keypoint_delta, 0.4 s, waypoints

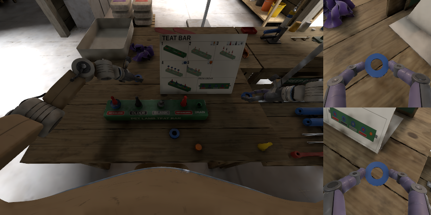R 449 490 389, -34 76 55, 85 0 53, 40, tips 0 -29 146, 0 28 146. L -141 490 521, 37 72 59, 85 0 -53, 40, tips 0 28 146, 0 -29 146. Base. Head 0 57. Camera 554, 0 84 54, 100 0 0

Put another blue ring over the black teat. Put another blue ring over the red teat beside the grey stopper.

R501401500512499507487500492t500511497i500485496 L500401500488501507512501492t500489497i500514496 B500500500 E500500
